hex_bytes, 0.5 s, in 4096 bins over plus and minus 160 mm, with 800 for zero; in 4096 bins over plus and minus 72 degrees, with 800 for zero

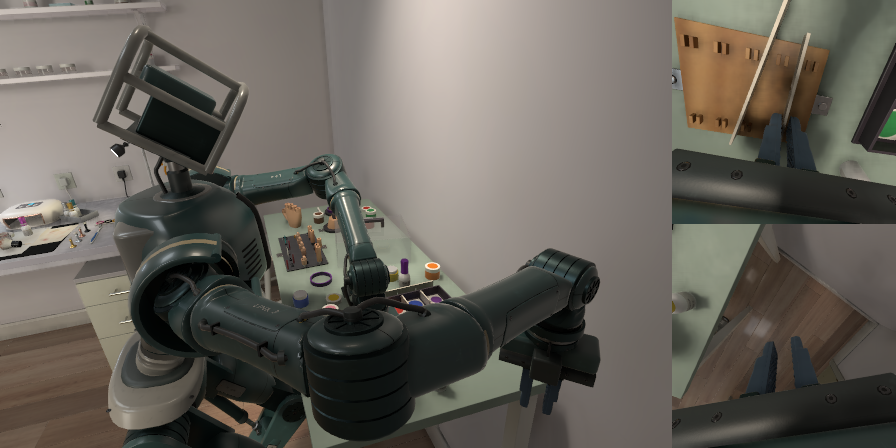R 257 477 392, 0 100 0, 87 0 -49, 18. L 30 570 567, 0 100 0, 98 0 21, 8. Base. Camera 596, -3 41 91, 100 7 0

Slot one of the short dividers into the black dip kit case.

800800800800800800D688208386FA8018007BFFFF800800800
